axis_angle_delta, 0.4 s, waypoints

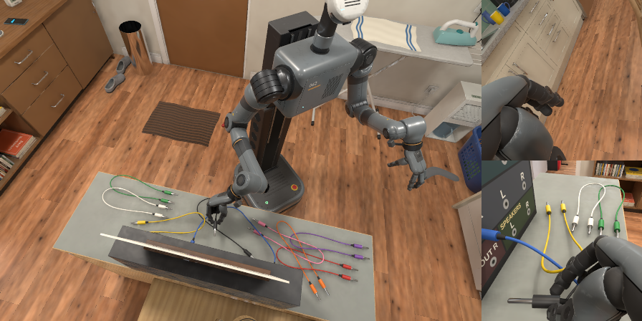R 293 -557 77, 45 -32 -83, -74 -66 -14, 1, tips 17 35 123, 25 59 125, 6 45 63, -14 43 56. L 524 188 165, 0 0 -100, -100 0 0, 96, tips 17 13 122, 29 -106 123, 6 -107 125, -18 -107 121. Base. Camera 609 -681 1076, -43 30 -85, 50 86 5

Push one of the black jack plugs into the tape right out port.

right position: -1.2 -3.9 -1.7; rotation: 0.01 0.02 -1.00 11.1; gripper: 0.0; thumb: 0.2 0.9 -0.3; index: -0.1 -0.9 -0.3; middle: 0.0 0.0 0.0; ring: 0.0 0.0 0.0
left position: 0.0 0.0 0.0
base: 0.0 0.0 0.0
